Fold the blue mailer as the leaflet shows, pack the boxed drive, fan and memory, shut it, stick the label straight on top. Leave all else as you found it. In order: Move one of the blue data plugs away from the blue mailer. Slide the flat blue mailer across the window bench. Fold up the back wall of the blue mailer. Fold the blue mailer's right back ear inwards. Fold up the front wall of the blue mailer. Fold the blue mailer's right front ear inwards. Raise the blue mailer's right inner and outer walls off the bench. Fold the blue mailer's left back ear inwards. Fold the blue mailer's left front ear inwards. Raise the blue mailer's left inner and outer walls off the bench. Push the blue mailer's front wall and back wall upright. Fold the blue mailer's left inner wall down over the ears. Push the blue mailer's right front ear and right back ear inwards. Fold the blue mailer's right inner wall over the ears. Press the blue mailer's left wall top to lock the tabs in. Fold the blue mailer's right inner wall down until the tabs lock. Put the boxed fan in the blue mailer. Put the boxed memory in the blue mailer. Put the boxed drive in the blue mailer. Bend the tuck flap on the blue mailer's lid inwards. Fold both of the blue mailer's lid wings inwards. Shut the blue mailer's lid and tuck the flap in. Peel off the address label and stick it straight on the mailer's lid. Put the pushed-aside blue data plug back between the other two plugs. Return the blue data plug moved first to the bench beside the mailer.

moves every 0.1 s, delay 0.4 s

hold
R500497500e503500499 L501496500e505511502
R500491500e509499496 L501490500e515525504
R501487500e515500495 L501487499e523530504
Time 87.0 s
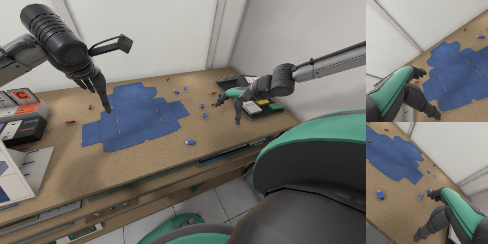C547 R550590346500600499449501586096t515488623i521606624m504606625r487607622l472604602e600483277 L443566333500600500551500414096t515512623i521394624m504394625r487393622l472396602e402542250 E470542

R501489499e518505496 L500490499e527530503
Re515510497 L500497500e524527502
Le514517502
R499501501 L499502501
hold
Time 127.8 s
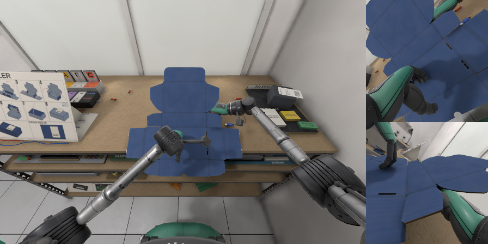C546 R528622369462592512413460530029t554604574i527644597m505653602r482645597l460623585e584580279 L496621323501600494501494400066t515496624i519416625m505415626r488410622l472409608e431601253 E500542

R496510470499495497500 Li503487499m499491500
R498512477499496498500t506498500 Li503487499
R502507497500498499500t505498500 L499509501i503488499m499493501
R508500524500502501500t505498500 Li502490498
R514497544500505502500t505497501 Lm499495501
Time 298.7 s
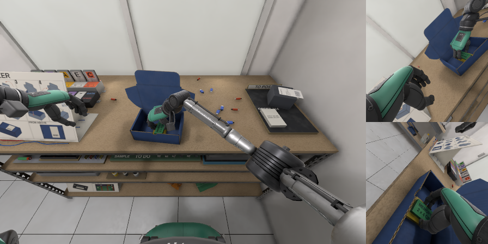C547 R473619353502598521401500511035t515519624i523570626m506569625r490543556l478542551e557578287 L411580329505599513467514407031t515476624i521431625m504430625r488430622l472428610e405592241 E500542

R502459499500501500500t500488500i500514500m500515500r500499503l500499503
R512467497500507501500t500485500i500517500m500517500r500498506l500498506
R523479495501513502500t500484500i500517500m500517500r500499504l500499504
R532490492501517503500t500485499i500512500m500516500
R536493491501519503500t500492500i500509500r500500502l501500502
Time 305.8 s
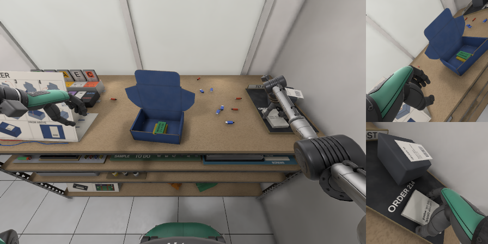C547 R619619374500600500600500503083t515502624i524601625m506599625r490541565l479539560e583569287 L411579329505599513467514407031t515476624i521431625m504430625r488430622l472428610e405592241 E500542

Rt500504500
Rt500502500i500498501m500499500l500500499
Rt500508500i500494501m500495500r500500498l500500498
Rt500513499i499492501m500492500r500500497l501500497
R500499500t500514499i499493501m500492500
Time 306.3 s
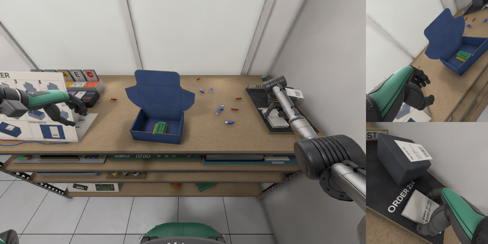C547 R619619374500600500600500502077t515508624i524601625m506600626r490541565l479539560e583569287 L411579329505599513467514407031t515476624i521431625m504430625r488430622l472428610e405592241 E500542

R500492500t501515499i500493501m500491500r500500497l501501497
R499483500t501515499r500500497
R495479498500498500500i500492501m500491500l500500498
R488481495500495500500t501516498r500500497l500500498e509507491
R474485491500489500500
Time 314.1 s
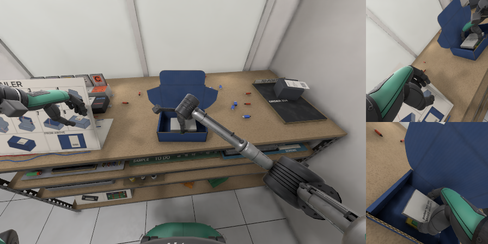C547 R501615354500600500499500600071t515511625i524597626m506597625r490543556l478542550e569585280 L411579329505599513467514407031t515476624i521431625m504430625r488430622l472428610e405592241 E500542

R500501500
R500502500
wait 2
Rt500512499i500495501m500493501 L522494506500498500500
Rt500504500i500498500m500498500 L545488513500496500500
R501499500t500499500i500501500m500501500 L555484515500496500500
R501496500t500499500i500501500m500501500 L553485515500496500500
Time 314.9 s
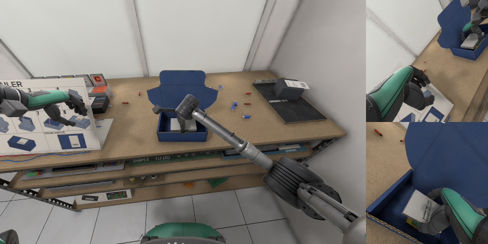C547 R501616354500600500499500600071t515511625i524597626m506597625r490543556l478542550e569585280 L411579329505599513467514407031t515476624i521431625m504430625r488430622l472428610e405592241 E500542

R500485500t500498500i500502500m500502500 L544488512500496500500e511496528
R500472500t500498500i500502500m500502500 L533490509500497500500
R501463499t500493500i500505499m500505500r500499501l500499501 L518494504
R504461497t500487500r500499502l501497503e503488511 L506498501
R518463491m500501500r500498506l500499504 L501500500501500499500
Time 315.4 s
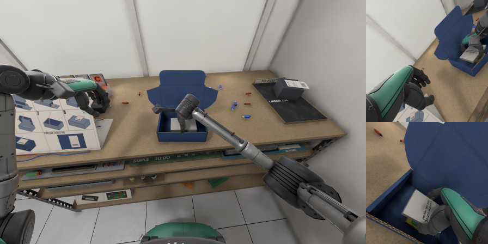C547 R501615354500600500499500600075t515509625i524599626m506599625r490543556l478542550e568585280 L434573336503599513473513405031t515476624i521431625m504430625r488430622l472428610e407590251 E500542

R532468485i500500501m500498500r500499504l500499503
R530478485i500498501m500496500l501499505
R520488490i500496501m500496500r500498503l501499504
R509495495i500496500r500498503l501500504
R502499499r500499503l500500502
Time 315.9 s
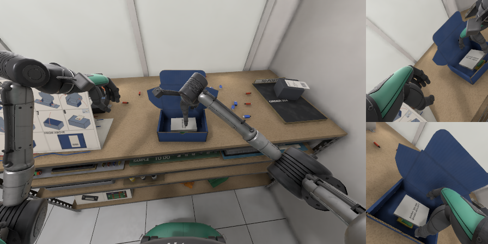C547 R506596352500600501499499600093t515496625i524604625m506603625r490541560l478540554e572580283 L441571338504599514475514404031t515476624i521431625m504430625r488430622l472428610e410590257 E500542

hold
Rr500501501
Rr500501501
Rr500501501
L500499499
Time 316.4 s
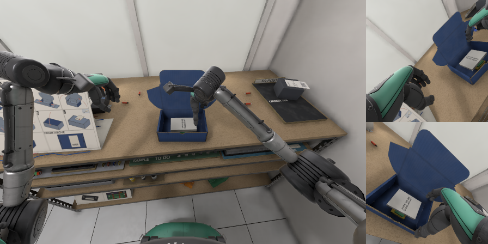C547 R513591348500600500499500600089t515495625i524599625m506599625r490539564l479539559e578580281 L440571338504599514475514404031t515476624i521431625m504430625r488430622l472428610e410590257 E500542

Rr500500501
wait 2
Rt500499500
Rt500498500i499502500m500501500r500499505l501500501
Rt500496499i498504500m499504500r499501524l501498514
Rt500495499i497505499m498506500r497526549l499510538
Rt500495499i498504499m498506500r497557548l493542546
Rr499556527l492562527
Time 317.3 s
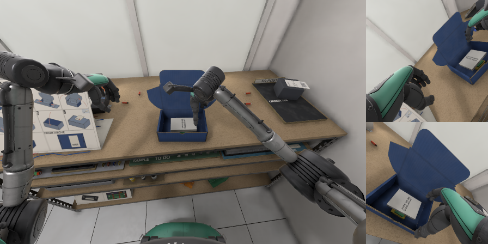C547 R513591348500600500499500600090t515494625i524599625m506599625r490540566l479539559e578580281 L440571337503599514475514404031t515476624i521431625m504430625r488430622l472428610e410590257 E500542

Rr500536505l495549504
Rr500518498l499525493
Rr500510499l500510495
R513496499500499504500t500510501i500495501m500495499r500494499l500486504 L513498502
R536490498500498512500t500516501i500489501m500489499r500489500l500494503 L535496506500498500500
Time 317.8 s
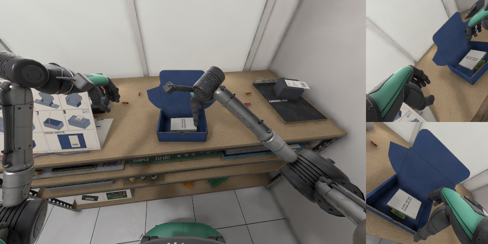C547 R513591348500600500499500600096t515488623i521605624m504606626r488594623l472588609e578580281 L440571337504599514475514404031t515476624i521431625m504430625r488430622l472428610e410590257 E500542

R554485498501496518500t500515501i500488501m500488500r500489500l501496502 L552494508500497500500
R561483499501496520500t500513500i500488500m500487500r500490500l501498501 L559493509500497500500
R560483501501495519500t500514500i500488500m500487500r500489500l501490502 L558493509500497500500
R557483503501495519500t500513500i500489500m500488500r500489500l500485502 L556493509500497500500
R556483505501496519500t500512500i500488500m500488500r500488500l500486501 L552494509500497500500
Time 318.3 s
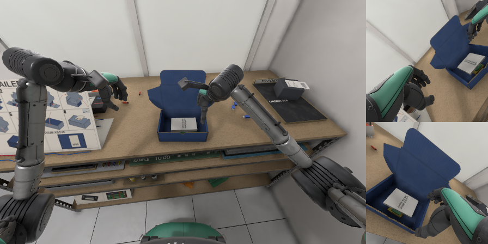C547 R523589348489599500496500600082t515500624i521597625m504598625r488596622l472594607e585581278 L450570339503599514477514404031t515476624i521431625m504430625r488430622l472428610e413589260 E500542

R556483507501496519500t500509500i500488500m500488500r500488500l500488500 L546494508500497500500
R548486507501496517500t500508500i500488500m500488500r500488500l500495500 L534496505
R533491505500497512500t500501499i500498499m500499500r500495500l500497500 L516498502
R517495502500498507500t501514496i500492498m500497499r500496500l500496500
Rt500502500i500497500m500496500 L498499500501500499500
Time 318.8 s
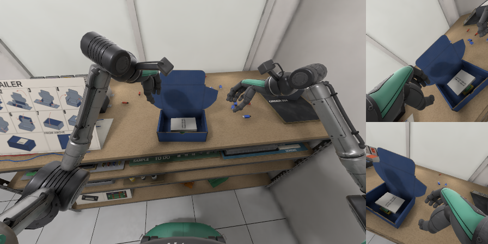C547 R552579349456590499488495599043t515520624i521578626m504578625r488578622l473577609e605580259 L479567344502599513483513402031t515476624i521431625m504430625r488430622l472428610e427585276 E500542

Rt500506499i500496500m500497500l500498500
Rt502516495i500490498m500494499
Rt500498501i500501500m500500501
Rt500504499i500497499m500497499
Rt499488504i500505502m500501501
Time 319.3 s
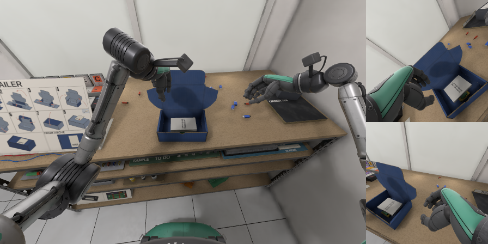C547 R564576351442582497485493599023t515530623i521567625m504569625r488568622l473570609e607580256 L486566345502599514484514402031t515476624i521431625m504430625r488430622l472428610e433583280 E500542

Rt499492502i500503501
hold
R500500500
hold
hold
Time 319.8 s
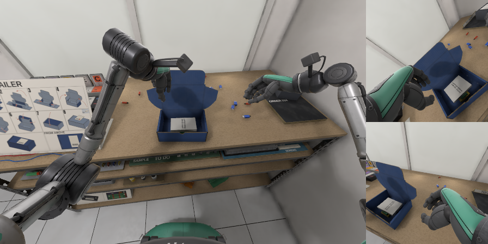C547 R563576351443582497485493599019t515531623i521565625m504567625r488568622l473570609e607580256 L486566345502599514484514402031t515476624i521431625m504430625r488430622l472428610e433583280 E500542

R491495511497500506500 L519490508497501500500e507481518
R483490523495499512500 L538480516495503501500e512461534
R478487532494499515500 L540478521495503501500e513453535
R476487534494500517500 L531483520494502501500e510458526
R472486532494500519500 L521486517495501501500e509464519
R469489527494501519500 L515488515495500500500e507469514
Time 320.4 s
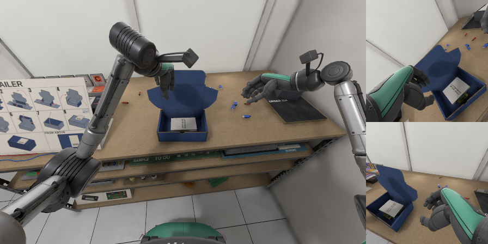C547 R561574355438578495485495599025t515527624i521567625m504567625r488568622l473570609e606580259 L491563348502599511482512402031t515476624i521431625m504430625r488430622l472428610e434581283 E500542

R466497520495501519500 L512491515495500500500e506472512
R464504514497501519500 L510492515495500501500e507473510
R463511509498501517500 L509493515495500501500e507474508
R465514506498501514500 L508493514496500501500e507474506
R471515503499501508500 L507494512496500500500e507478505
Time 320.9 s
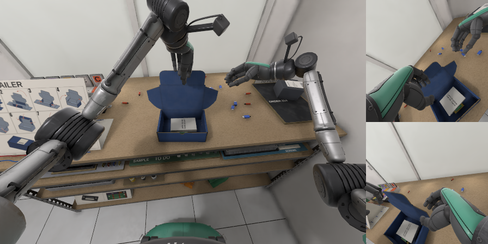C547 R546567370416553486485502599025t515527624i521567625m504567625r488568622l473570609e593578275 L504556357500600501480501402031t515476624i521431625m504430625r488430622l472428610e440560296 E500542

R478514501500501503500 L506494510496500500500e508481504
R483514500 L504496510496500501500e508484502
R486513500500500500500 L504496509497500501500e507485501
R489512500 L504497507498500500500e506488501
R492510500 L503497506498500500500e505490500
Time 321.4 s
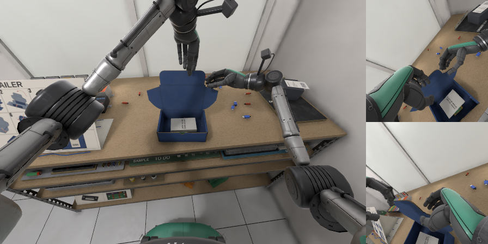C547 R528573374406531486485501599025t515527624i521567625m504567625r488568622l473570609e580584276 L508552364498600492480491402031t515476624i521431625m504430625r488430622l472428610e444546300 E500542

R495505500 Le503493500
hold
hold
R500500499
Rt500503500i500498500m500497500r500497500l500497500 L501501501
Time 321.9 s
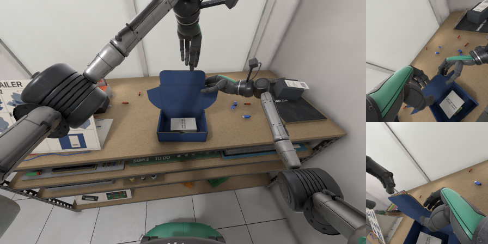C547 R522579374406531486485501599025t515527624i521567625m504567625r488568622l473570609e576587275 L510551368497599486480486403031t515476624i521431625m504430625r488430622l472428610e448538301 E500542

Rt500505500i500496500m500495500r500494500l500495500 L506506509
Rt500505500i500496500m500494500r500494500l500495500 L511511517
Rt500504500i500496500m500494500r500494500l500495500 L512514514
Rt500504500i500496500m500494500r500494500l500495500 L509515506
Rt500504500i500496500m500494500r500494500l500495500 L505515500
Rt500504500i500495500m500494500r500494500l500495500 L502513496
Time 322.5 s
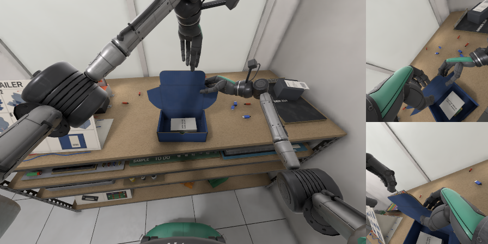C547 R521579374406531486485501599021t515529624i521565625m504564626r488565622l472567609e576587275 L511552369497599486480486403031t515476624i521431625m504430625r488430622l472428610e450537301 E500542

Rt500504500i500495500m500494499r500494500l500494500 L500510490
Rt500504500i500495500l500494500 L500507484
Rt500505500i500495500m500499500 L500505478
Rt500502500i500496500r500498499l500497500 L500505474501500500500
Rt502517494i499494497m500497498r500497500l500496500 L500509474503500499500
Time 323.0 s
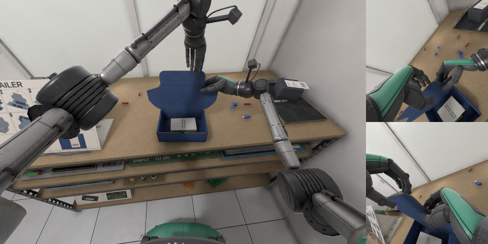C547 R521579374406531486485501599006t515535624i521559625m504555626r488556622l472559609e576587275 L515560372497599486480486403031t515476624i521431625m504430625r488430622l472428610e453539301 E500542

Rt504532486i499488494m500493496r500497500 L500514477507500499500i500504500
Rt506542478i499485491m501490495r501495498 L500519481511500498500i500506499m500501500
Ri499489494m501492496r501492496l501497499 L500523485515500497500i500507499e472524491
Rt506539480i499490495 L499524489517501496500i500507499m500503500
L499523492517501496500i500507499
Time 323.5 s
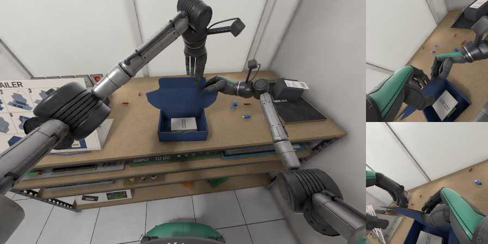C547 R521579374406531485485501599003t514533626i521550625m504552625r487551622l472552610e576587275 L515563362498599490480490403033t515476624i521427626m504430625r488430622l472428610e446547300 E500542

Ri496491495 L499521495517500497500i500507499
Rl502498499 L500519497516500497500
L500519499515500497500i500498500m501503500
L500518501515500497500
L500516502512500497500i500496501
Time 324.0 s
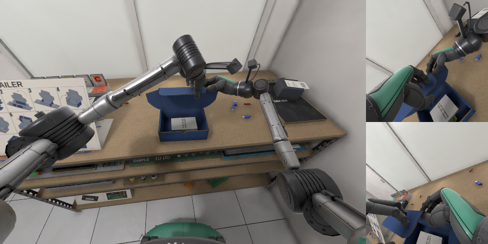C547 R521579374406531486485501599000t514535625i525545622m505549624r486551622l472551610e576587275 L515572356504598519480519404031t515476624i521431625m504430625r488430622l472428610e433559295 E500542

Rt506538480i495489494r502492496l502497499 L499512500508500498500m500502500
L497507490504500499500i500499500
L495503478e490503495
L494500473
L494498474
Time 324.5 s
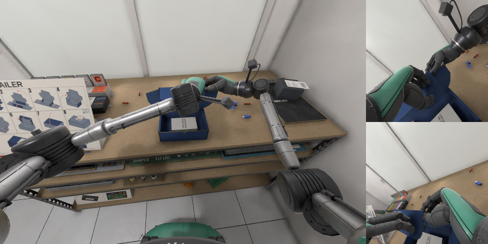C547 R521579374406531486485501599000t514536625i524546622m505549624r486551622l472551609e576587275 L515579357509588546482547413030t515476624i521432625m505431625r488430622l472428610e426568289 E500542

Rt507537480i497487492l500499500 L496498484m500499500
Lm500498500
L500500500
hold
Rt505535483r502494497l500501500
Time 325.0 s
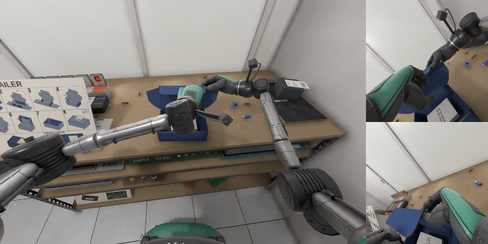C547 R521579374406531486485501599000t514537625i522548623m505549624r487549622l473549609e576587275 L513580346510586549483550415029t515476624i521431625m504433625r488430622l472428610e421570286 E500542

Rt502518494i499493497m500496498r501497499 L487497500497500499500
Rt500499500i500500501m500500501r499500500l500499500 L467493501494500497500
Ri500501500m500501500r500501500l500501500 L451489502491500495500e456486482
Rt500499500i500502500m500502500r500502500l500502500 L445488503489500495500e452480478
Rt500500499i500503499m500503499r500503500l500503500 L443487503488500495500e453478474
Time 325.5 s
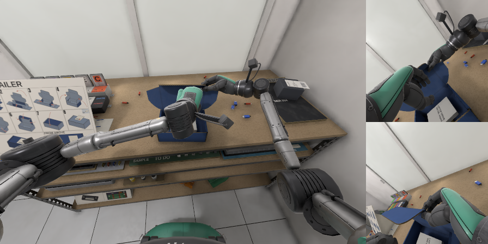C547 R521579374406531486485501599000t515537624i522549623m505549624r487549621l473549609e576587275 L513580345510587549483550415030t515476624i521431625m504431625r488430622l472428610e421570286 E500542

R501500500t500498499i500504500m500504500r500504500l500504500 L443488502488499494500e456478470
R509497499t500493499i500511501m500512500r500513500l500512500 L444489503487498492500e460477468
R521491496t500489500i500516502m500513501r500519501l499518500 L445491505485498490500e466476469
R526489495t500492500m500513501r501514500l500512500 L453495518485497489500
R524491497500500499500i499507501l500509500 L466498538487497489500
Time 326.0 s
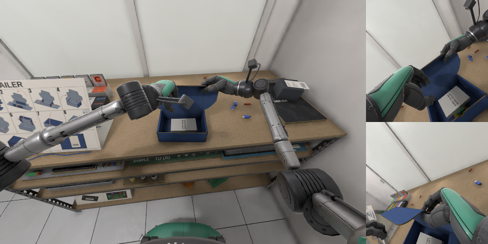C547 R521579374406531486485501599002t515534625i522551623m504552624r487551622l473551609e576587275 L489575345517592534486537408030t515476624i521431625m504431625r488430622l472428610e400563276 E500542

R519492499501501496500l500505500 L477500552489497490500
R516494501502502492500 L483502557490496491500
R513494501502503487500 L487503547493497493500
R511492500503504484500 L492502531496498495500
R510492499503504482500t500501500i500501500 L496501516498498498500
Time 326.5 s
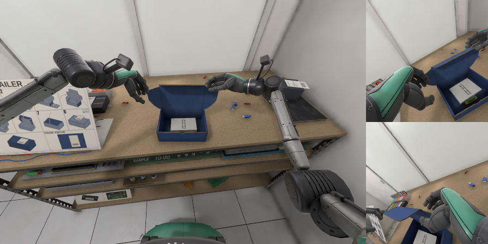C547 R531575373406532486486501599029t515524624i522568625m504568625r487570622l472568609e581586275 L464571353533594512495515401031t515476624i521431625m504431625r488430622l472428610e387554265 E500542

R510493499503504481500
R509494500503504482500
R507495500502504484500
R505496500501504486500 L500500500
R504497500501503489500
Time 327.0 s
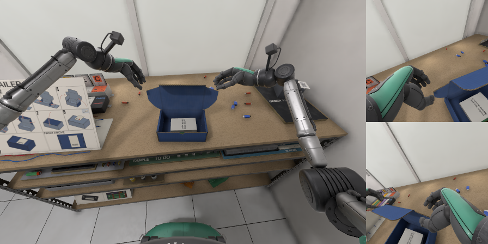C547 R538573373416554493492500600030t515524624i521569625m504569625r487570622l472572609e588582274 L457572373544590502500503400031t515476624i521431625m504431625r488430622l472428610e396556276 E500542

R503497500501502493500
hold
R501499500500500499500
hold
hold
